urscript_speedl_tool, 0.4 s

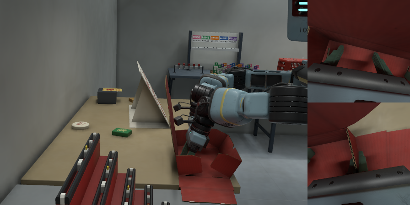R 161 467 1217, -18 98 0, 2 0 100, 3. L 123 467 1049, -36 93 1, 2 0 100, 80. Base. Camera 484, 1 24 97, 100 -4 0

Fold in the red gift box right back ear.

speedl(in_tool([-0.016, -0.001, -0.044, -0.01, 0.09, 0.08]), a=5) # right
rq_move(200) # right
speedl(in_tool([0.000, 0.000, 0.000, 0.00, 0.00, 0.00]), a=5) # left
rq_move(69) # left
set_base([0.000, 0.000, 0.000])
